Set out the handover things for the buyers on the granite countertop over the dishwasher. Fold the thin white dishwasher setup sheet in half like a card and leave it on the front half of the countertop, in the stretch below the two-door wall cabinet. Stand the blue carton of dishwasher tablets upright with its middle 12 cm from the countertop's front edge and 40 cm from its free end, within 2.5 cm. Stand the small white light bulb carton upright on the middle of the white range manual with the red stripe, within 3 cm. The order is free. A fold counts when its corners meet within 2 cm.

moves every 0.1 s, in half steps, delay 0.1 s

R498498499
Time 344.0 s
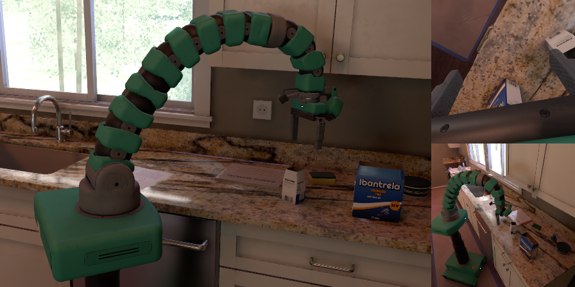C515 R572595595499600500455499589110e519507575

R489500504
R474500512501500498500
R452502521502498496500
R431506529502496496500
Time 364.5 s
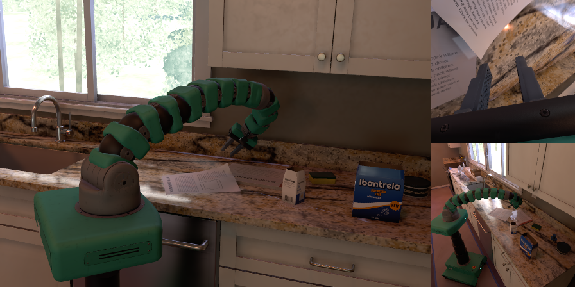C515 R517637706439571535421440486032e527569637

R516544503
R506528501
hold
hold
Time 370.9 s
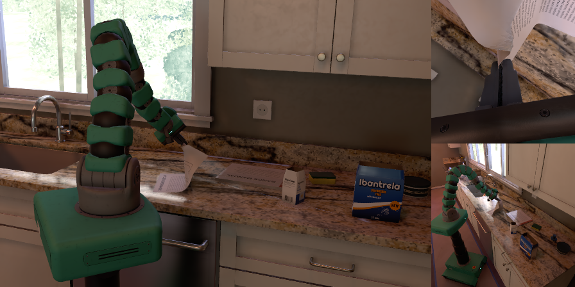C515 R472625692552564556429570486002e418531631

R436522496504502473500
R429530495502504477500
R428538497501504480500
R430542498500504487500
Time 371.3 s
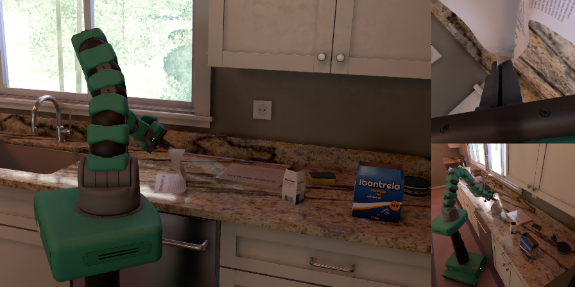C515 R458630692565551556444582489002e397543634

R434548499498504495500
R438556499496506503500
R446562501495504511500
R454562503492502516500
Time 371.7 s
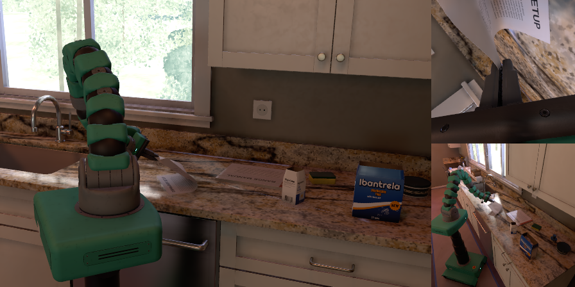C515 R446639692568550553447584490002e390550637

R467550504494502517500
R479532501496502513500
R491516500497500510500
hold
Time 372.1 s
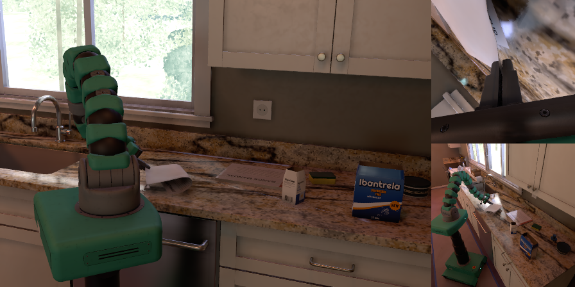C515 R438651692564559549438577488002e389555641

R500498500
hold
hold
hold
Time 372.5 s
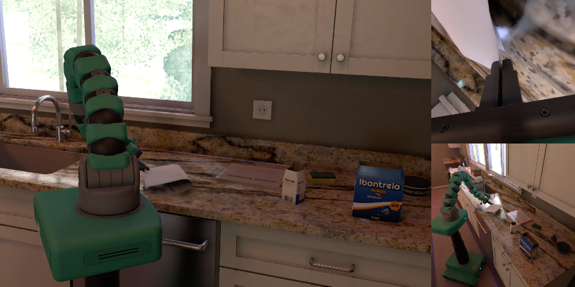C515 R438651692563560549437576487002e389554641

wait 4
R496498494501496498500e498502495
R494498488501492498500e492504485
R493500488500490500500
R494500488500490500500
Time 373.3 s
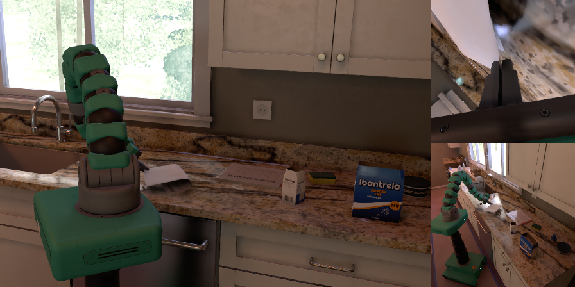C515 R437652690561560552438577485002e387555638

R494498488500490500500
R493498488500488500500
R494500486498488499500
R494500486499490497500
